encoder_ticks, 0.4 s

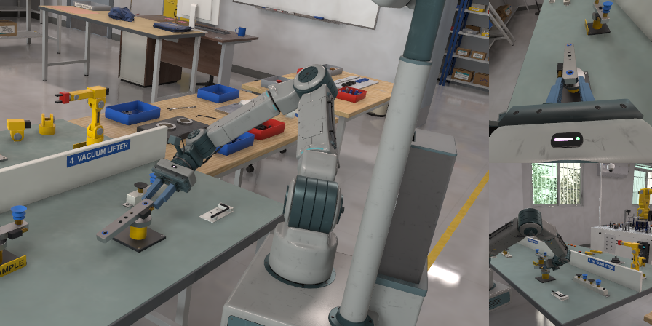R joints 80 58 58 115 14 47 -116, 476 -83 96, 22 83 -52, 97 -26 0, 30. Torso joints 504. Camera -63 1099 717, 24 -91 -35, -94 -30 14
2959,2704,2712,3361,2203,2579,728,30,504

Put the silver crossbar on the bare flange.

2978,2709,2695,3340,2183,2612,717,20,504
